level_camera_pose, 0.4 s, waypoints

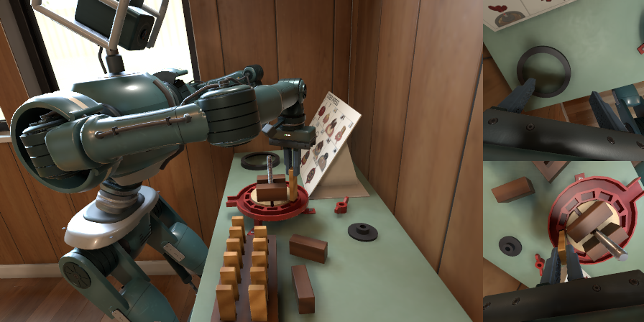R 106 325 700, -1 100 0, -83 -1 56, 11. L 34 311 1081, 1 100 -1, -57 -1 -82, 91. Base. Camera 480, -4 38 93, 100 10 0
R527581425499600500417499556011 L509578520501600499443499418091 B500500500

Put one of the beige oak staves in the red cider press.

R527582424500600500418500557000 L508578520 B499500500
